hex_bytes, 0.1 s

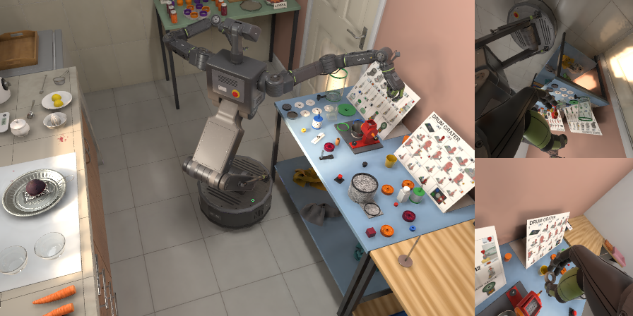R 784 1237 1617, 0 100 0, 64 0 -77, 18, tips 15 29 124, 24 62 125, 6 62 125, -10 43 56, -22 41 51. L 61 1273 2209, 99 2 -12, 8 -86 50, 61, tips 15 -9 124, 24 -84 125, 6 -85 125, -10 -40 66, -22 -39 60. Base. Camera 1569, 0 72 69, 100 0 0

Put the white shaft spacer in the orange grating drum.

7F8815809800800800F768008008008008008008008008008008008008008008007EC7FD8098008008005E58008008008008008008008008008008008008008008007A9760785
